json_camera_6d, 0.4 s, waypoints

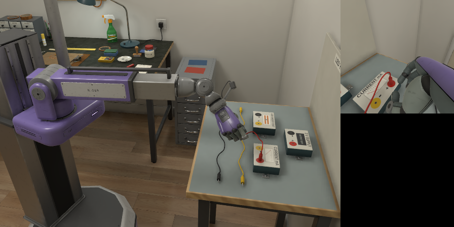R 277 81 1164, 67 61 43, 5 54 -84, 4, tips 18 31 105, 18 65 104, 6 34 84, -9 31 77, -17 31 67. Base. Camera 800, -3 -85 -53
{"arm": {"position": [0.277, 0.081, 1.164], "rotation": [0.744, -0.582, -0.327, 0.049, 0.536, -0.843], "gripper": 0.004, "thumb": [0.018, 0.031, 0.105], "index": [0.018, 0.065, 0.104], "middle": [0.006, 0.034, 0.084], "ring": [-0.009, 0.031, 0.077], "little": [-0.017, 0.031, 0.067]}, "base": [0.000, 0.000, 0.000]}

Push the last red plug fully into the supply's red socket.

{"arm": {"position": [0.251, 0.047, 1.241], "rotation": [0.681, -0.731, 0.052, 0.492, 0.404, -0.771], "gripper": 0.004, "thumb": [0.018, 0.030, 0.104], "index": [0.018, 0.064, 0.104], "middle": [0.006, 0.036, 0.087], "ring": [-0.009, 0.031, 0.078], "little": [-0.017, 0.032, 0.070]}, "base": [0.000, 0.000, 0.000]}
